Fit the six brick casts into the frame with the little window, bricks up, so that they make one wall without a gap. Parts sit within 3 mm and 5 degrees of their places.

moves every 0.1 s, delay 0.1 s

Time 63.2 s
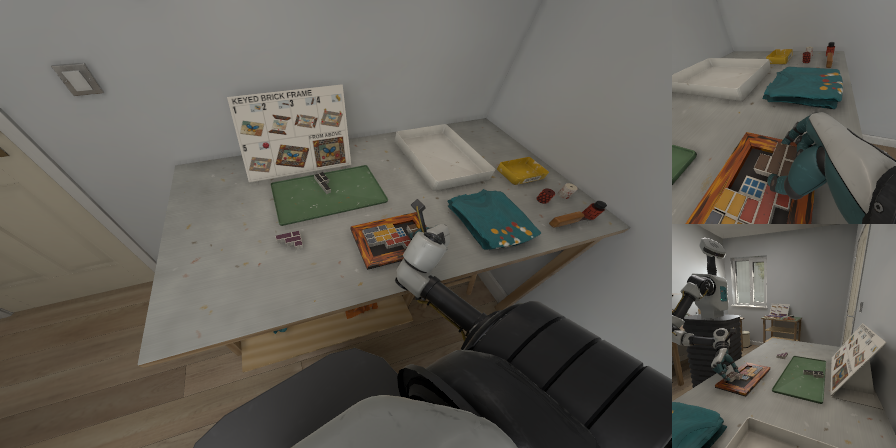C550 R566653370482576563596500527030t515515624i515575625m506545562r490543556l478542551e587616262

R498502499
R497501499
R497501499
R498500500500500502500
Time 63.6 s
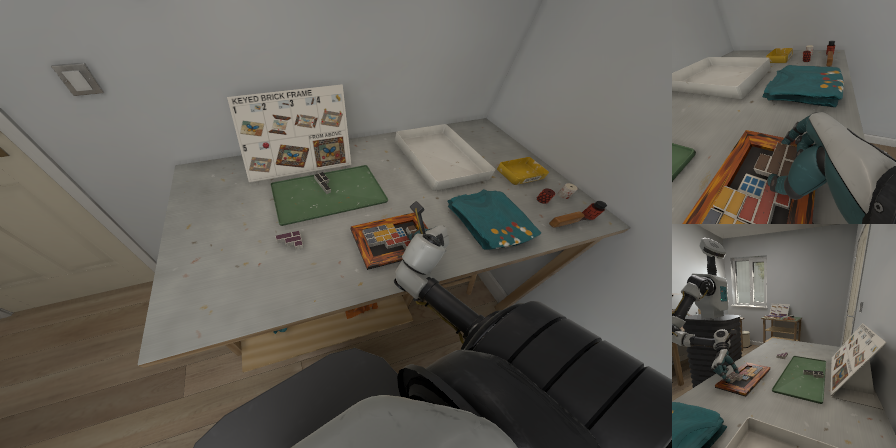C550 R566654370482576563596500527030t515515624i515575625m506545562r490543556l478542551e586617261

R499501500500501505500
R500501500500501507500
R501502499499500507500
R501501500499500506500
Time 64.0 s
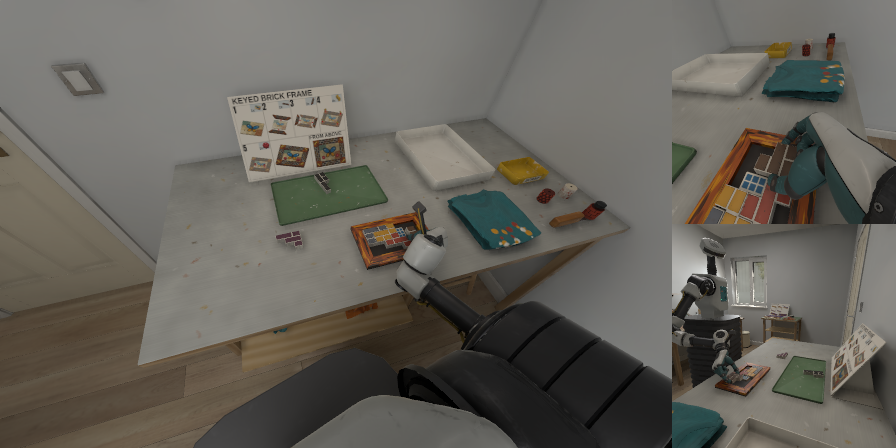C550 R566655370477574563596507527030t515515624i515575625m506545562r490543556l478542551e589614262

hold
hold
hold
hold
R499498500
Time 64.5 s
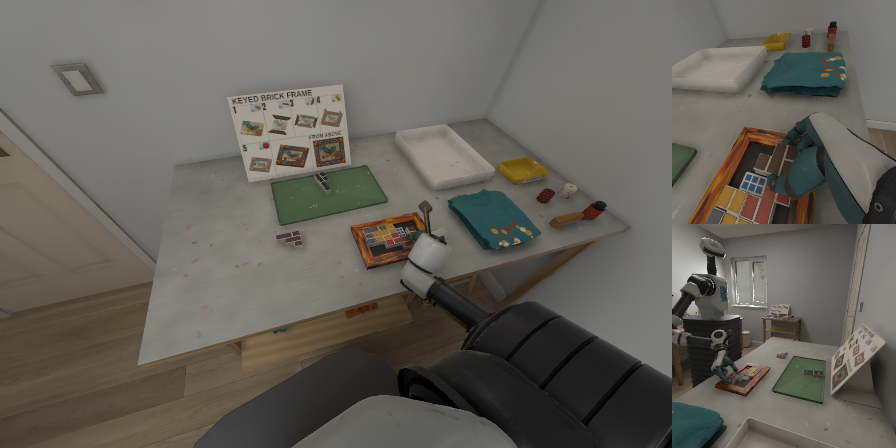C550 R566656370474574562596511526030t515515624i515575625m506545562r490543556l478542551e591613262

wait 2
Rt501511499i501489499
Rt501500500i500499500
Rt500498500i500502500
Rt500496500i500504500
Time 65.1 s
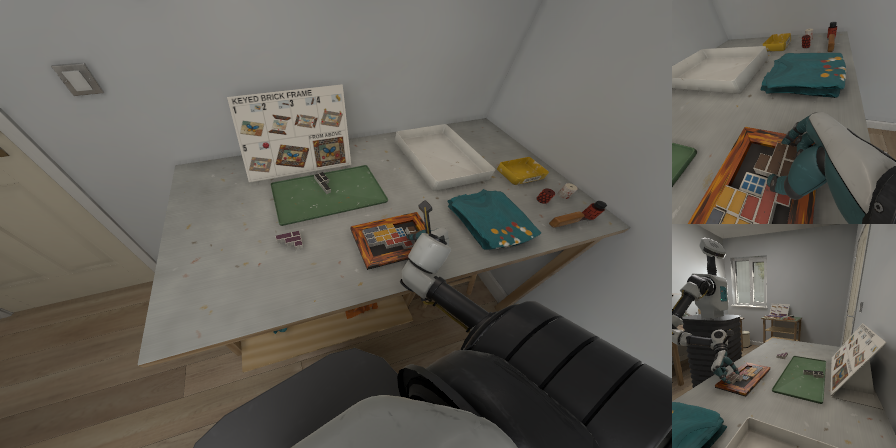C550 R566656370474574562596511526033t515513624i515577626m506545562r490543556l478542551e591613262

Rt500496500i500504500
Rt500497500i500504500m500500501r500500501
Rt501500500m500499505r500497503l500500503
Rt500501500m500499506r500498506l501498505
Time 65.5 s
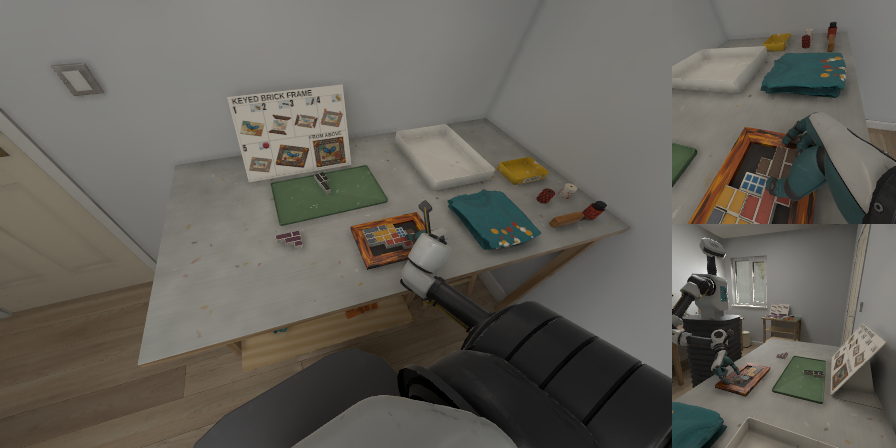C550 R566655370474574562596511526038t515510624i515581625m506545564r490542557l478542552e591613262

Rm500500506r500499504l501498506
Rt500501500m500500506r500500506l500499503
Rm500499505l500500502
Rm500499504r500500504l500500502
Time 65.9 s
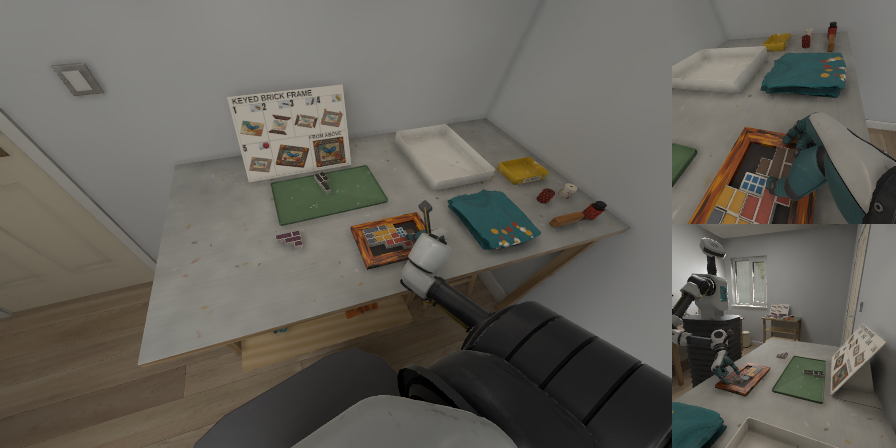C550 R566656370474574562596511526037t515511624i515582625m506544572r490540564l478540557e591613262

R499494500
R499487500
R499482500l501499501
R499482500
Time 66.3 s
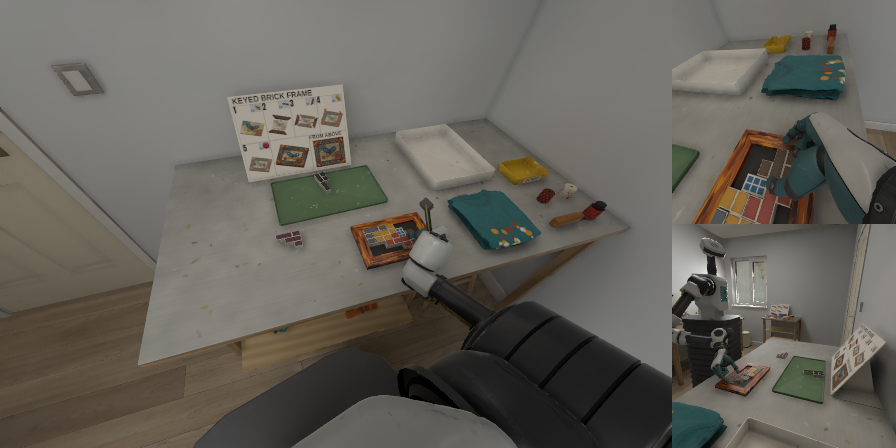C550 R566652370474574562596511527037t515511624i515582625m506543574r490540566l478540559e594610264

R499486500
hold
hold
hold
